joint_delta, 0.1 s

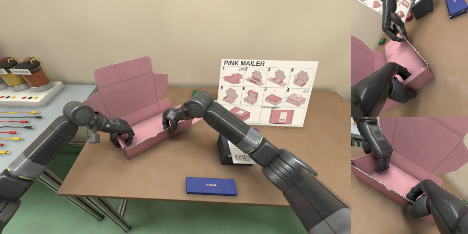R joints 56 17 -54 89 53 -70 19, 516 30 53, -12 16 -98, 78 63 1, 0, tips 15 37 124, 22 49 123, 5 49 124, -10 41 64, -21 39 57. L joints 39 44 -32 101 69 -79 -25, 471 219 26, -3 7 -100, -53 85 8, 22, tips 15 -25 126, 24 -63 125, 7 -63 125, -10 -41 66, -21 -39 60. Torso joints 308. Base. Head 0 42. Camera 90 1 543, 72 0 -69, 0 -100 0

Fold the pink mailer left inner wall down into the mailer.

R500499500499498502502500t505536481i497487494m500486490r500500498l501500497 L494500502498501508498485t500483496i500500500m500500500r501502502l500500500
